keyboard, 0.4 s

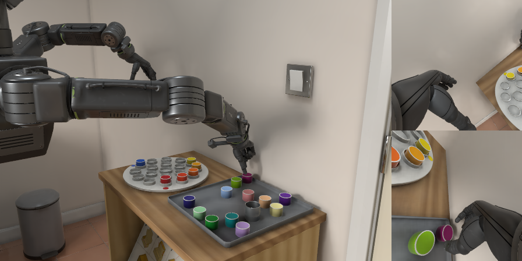R 157 426 1067, 29 96 -5, 15 1 99, 27, tips 13 12 104, 13 66 105, 6 37 63, -8 34 55, -18 32 50. L -200 178 1299, 0 100 0, -82 0 -58, 81, tips 13 10 103, 18 -89 104, 3 -90 105, -11 -90 102, -24 -88 86. Base. Camera 481, 0 27 96, 100 1 0

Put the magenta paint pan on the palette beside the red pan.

R> d1 s1
